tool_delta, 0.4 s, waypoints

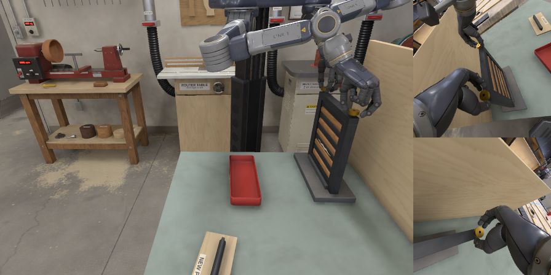R 402 263 638, 0 100 0, 71 0 -70, 32, tips 15 23 124, 24 70 125, 7 70 125, -10 41 65, -22 40 58. L 416 264 860, 0 100 0, -19 0 98, 32, tips 15 -23 125, 24 -70 126, 6 -70 125, -10 -41 65, -21 -38 58. Base. Camera 578, -1 47 88, 100 3 0

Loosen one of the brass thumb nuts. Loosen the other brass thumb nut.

R500500499500500577499t500500500i500500501m500500500r500500501l500500501 L500501501500500577500t500500500i500500500m500500500r500501502l500500500 B500500500
